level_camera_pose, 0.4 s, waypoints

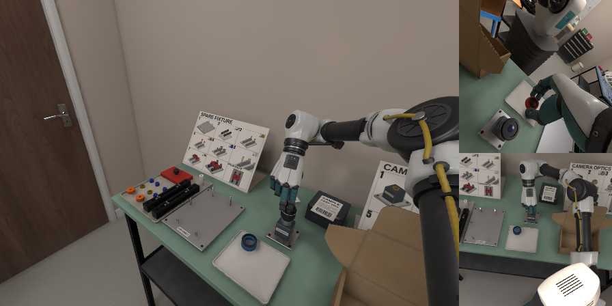R 177 372 442, -1 100 -1, -42 -1 -91, 24, tips 15 27 124, 24 66 125, 6 66 125, -10 42 56, -22 42 51. Base. Camera 1419, 2 45 89, 100 -4 0
R544593361499600499458499409024t500500500i500500500m500500500r500500500l500500500 B500500500

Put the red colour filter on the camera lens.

R552592373500600500457500410010t502520494i498489497m499491496l501500500
